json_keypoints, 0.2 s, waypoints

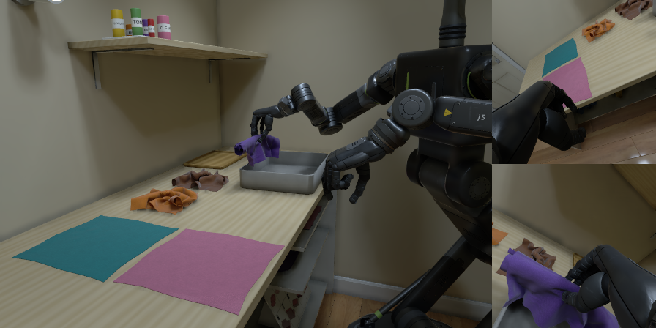R 478 -356 978, 33 -19 -92, 69 -62 37, 11, tips 15 24 125, 23 50 125, 3 50 127, -13 56 121, -28 49 109. L 425 241 943, 3 -13 -99, -90 42 -9, 19, tips 15 -23 124, 16 -70 125, 6 -43 74, -10 -40 66, -21 -39 59. Base. Camera 750 909 1191, -18 -96 -24, -98 19 -2
{"right": {"points": [438.8, -332.5, 1089.2, 467.5, -346.2, 972.5, 488.7, -365.5, 984.1], "thumb": [14.9, 24.0, 125.2], "index": [22.7, 50.2, 125.4], "middle": [3.0, 49.7, 126.8], "ring": [-12.7, 55.6, 121.1], "little": [-27.6, 48.6, 108.8]}, "left": {"points": [420.9, 257.5, 1062.0, 407.2, 249.6, 941.4, 442.1, 233.2, 944.8], "thumb": [15.2, -23.0, 124.2], "index": [15.5, -70.3, 125.0], "middle": [6.2, -43.3, 74.0], "ring": [-9.7, -40.5, 66.0], "little": [-21.3, -38.8, 59.2]}, "base": [0.0, 0.0, 0.000]}

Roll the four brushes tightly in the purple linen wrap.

{"right": {"points": [440.9, -329.2, 1089.5, 473.3, -346.5, 974.9, 487.1, -359.0, 982.4], "thumb": [16.2, 41.1, 121.2], "index": [20.7, 41.6, 122.1], "middle": [4.0, 43.5, 123.7], "ring": [-12.5, 55.4, 121.5], "little": [-27.5, 49.0, 108.8]}, "left": {"points": [423.0, 260.6, 1060.2, 409.0, 252.6, 939.7, 444.3, 236.1, 943.1], "thumb": [15.3, -23.1, 124.1], "index": [15.6, -70.8, 125.0], "middle": [6.1, -44.0, 74.2], "ring": [-9.8, -40.6, 65.7], "little": [-21.0, -38.8, 59.2]}, "base": [-4.2, -11.0, 0.031]}
